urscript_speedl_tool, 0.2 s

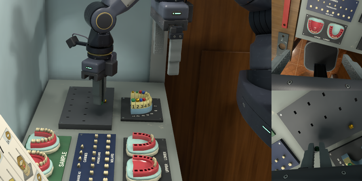R -78 512 1105, 0 100 -1, 41 1 91, 10. L 72 306 867, 0 100 0, -19 0 98, 110. Base. Camera 580, 2 40 92, 100 -4 0

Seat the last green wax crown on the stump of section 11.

speedl(in_tool([-0.071, 0.200, -0.046, -0.04, 0.00, -0.55]), a=5) # right
rq_move(237) # right
speedl(in_tool([-0.002, 0.000, -0.001, 0.00, 0.00, 0.00]), a=5) # left
rq_move(0) # left
set_base([0.000, 0.000, 0.00])
